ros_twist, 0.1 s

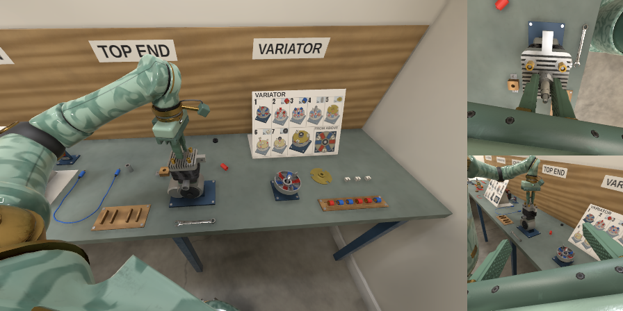R 353 -235 352, 25 96 -12, 91 -19 36, 110. L 403 330 228, 0 0 -100, -94 -33 0, 20. Base. Camera 145 35 562, 65 30 -70, 43 -90 0

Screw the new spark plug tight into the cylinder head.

right_twist: {linear: {x: 0.000, y: 0.000, z: 0.000}, angular: {x: 0.00, y: 0.00, z: 0.00}}
right_gripper: {position: 0.110}
left_twist: {linear: {x: 0.004, y: 0.003, z: -0.001}, angular: {x: -0.03, y: 0.06, z: 0.12}}
left_gripper: {position: 0.035}
cmd_vel: {linear: {x: 0.000, y: 0.000}, angular: {z: 0.00}}
